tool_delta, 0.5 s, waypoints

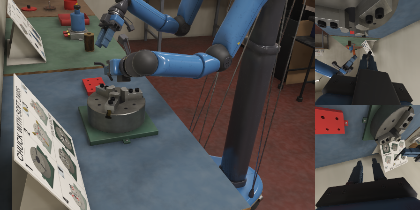R -198 446 1286, -33 69 -64, 70 -28 -66, 29. L -138 461 1053, -56 44 70, -82 -19 -54, 8. Base. Camera 685, 3 49 87, 100 -6 0

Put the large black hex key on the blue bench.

R521467481545478479500 L621533420472531460492 B500500500
